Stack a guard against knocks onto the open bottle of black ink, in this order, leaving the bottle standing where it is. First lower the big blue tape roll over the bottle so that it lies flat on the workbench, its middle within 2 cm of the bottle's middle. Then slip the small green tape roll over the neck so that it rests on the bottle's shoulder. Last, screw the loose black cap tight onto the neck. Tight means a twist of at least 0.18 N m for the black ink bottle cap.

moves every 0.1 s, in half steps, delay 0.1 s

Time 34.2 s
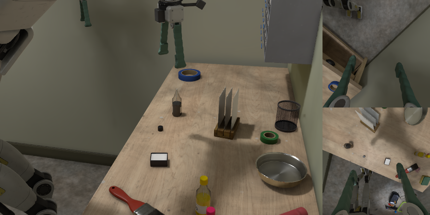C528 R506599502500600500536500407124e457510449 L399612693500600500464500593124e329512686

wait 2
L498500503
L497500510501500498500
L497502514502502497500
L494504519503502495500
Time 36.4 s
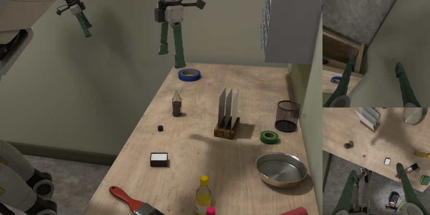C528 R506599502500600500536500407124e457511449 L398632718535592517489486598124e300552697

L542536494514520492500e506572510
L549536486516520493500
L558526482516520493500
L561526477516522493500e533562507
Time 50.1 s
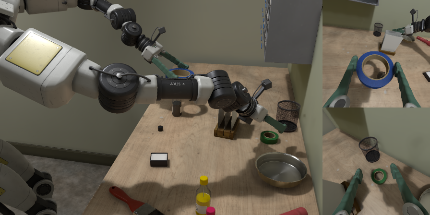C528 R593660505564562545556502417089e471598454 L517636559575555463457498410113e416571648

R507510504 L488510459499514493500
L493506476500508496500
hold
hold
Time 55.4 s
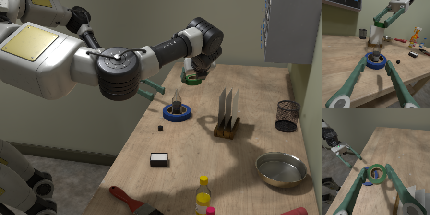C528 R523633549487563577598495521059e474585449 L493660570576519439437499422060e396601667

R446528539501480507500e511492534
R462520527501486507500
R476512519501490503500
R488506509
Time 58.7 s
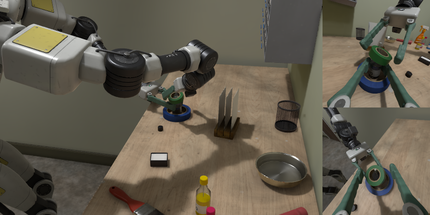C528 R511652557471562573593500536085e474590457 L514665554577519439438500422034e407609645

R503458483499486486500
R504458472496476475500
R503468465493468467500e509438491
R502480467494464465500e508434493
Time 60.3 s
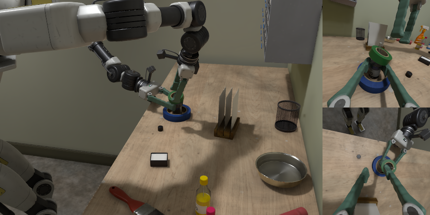C528 R509646536477593529489468594047e477555462 L514665554577519439438500422034e407609645

R478518478490454476500
R473524478489454478500
R469530478489456478500
R467538477487456479500
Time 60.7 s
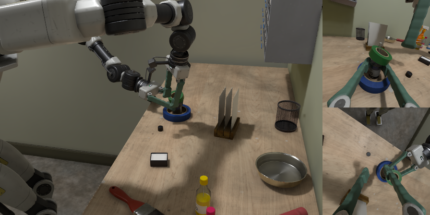C528 R504651531486598515451480585047e477552461 L514665554577519439438500422034e407609645

R467542477486458481500
R473540483488464484500
R477538487491470488500e500500512
R484530491493480492500
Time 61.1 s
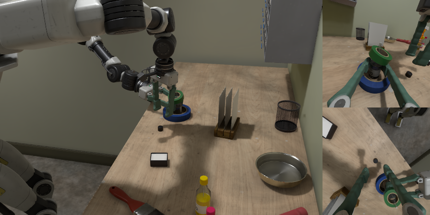C528 R497660527497600503426496568047e477552463 L514665554577519439438500422034e407609645

R490522492496488495500
R496512495498494499500
R498504499
R500500500500500500500
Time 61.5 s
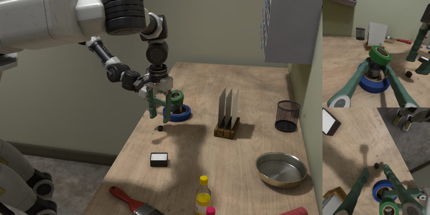C528 R495664526500600500421500561047e477553464 L514665554577519439438500422034e407609645

hold
hold
R499506502
R501516503
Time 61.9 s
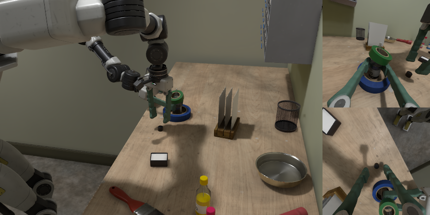C528 R495664526500600500421500561047e477553464 L514665554577519439438500422034e407609645

R501532503
R501540503
R499536502
R500528500500498500468
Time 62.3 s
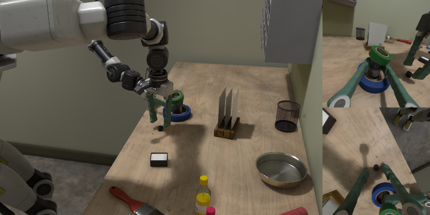C528 R495671526500600500421500561047e478558466 L514665554577519439438500422034e407609645

R500520500
R500512500
R500504500
hold
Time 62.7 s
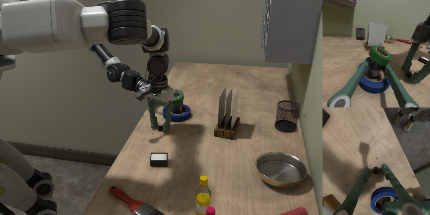C528 R495675526500600500420500560028e478560466 L514665554577519439438500422034e407609645

hold
hold
hold
hold
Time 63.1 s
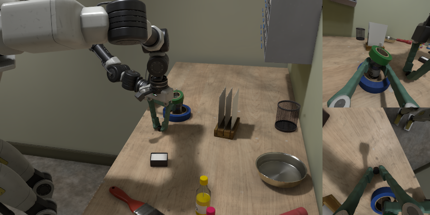C528 R495675526500600500420500560019e478560466 L514665554577519439438500422034e407609645

R500494500
R500484500
R502470501
R503456506500496500500
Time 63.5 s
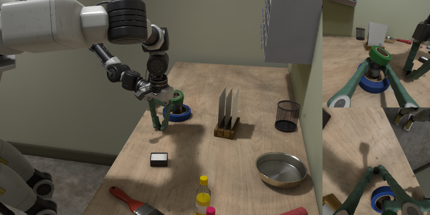C528 R495672526500600500420500560019e478558465 L514665554577519439438500422034e407609645

R512442520500486500500
R523434533500474500500e493452528
R531440547502464501500e493454544 Le504494500
R535448556502458501500
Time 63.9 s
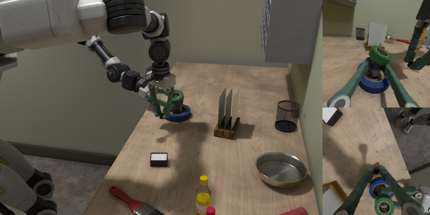C528 R499660532500600501412500548019e477549471 L514665554577519439438500422034e407609645

R536450559501458498500
R536448559501458498500
R531444559499462497500
R528448557498466499500
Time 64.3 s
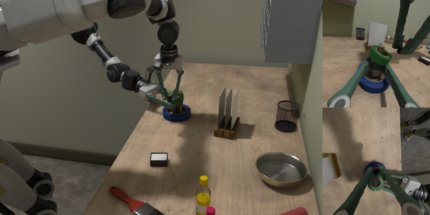C528 R507648545500600501402499518019e474542486 L514665554577519439438500422034e407608645

R523468545498474499500
R517488535498480499500
R511500522499486497500
R507502513501492498500
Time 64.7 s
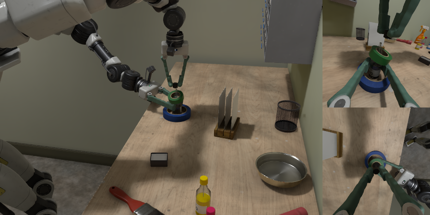C528 R511642554500600500400500499019e471540498 L514665554577519439438500422034e407608645

R504502505
R502502501
hold
hold
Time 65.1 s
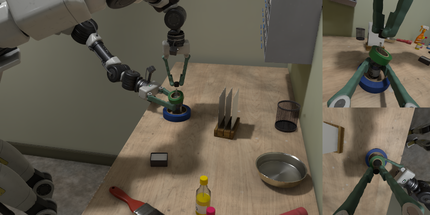C528 R512642555500600500400500497019e471541498 L514665554577519439438500422034e407608645

R500502500500498500500
R498506499
R498510499499500502500
R499514502499500502500
